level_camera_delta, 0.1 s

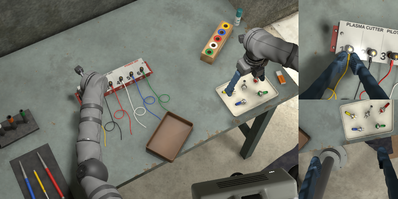R 337 1390 825, 0 100 0, 89 0 45, 124. L -238 1579 874, -16 94 30, 88 0 47, 5. Camera 1624, 0 88 48, 100 0 0

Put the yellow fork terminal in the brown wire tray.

R500500500 L504500491500500500496
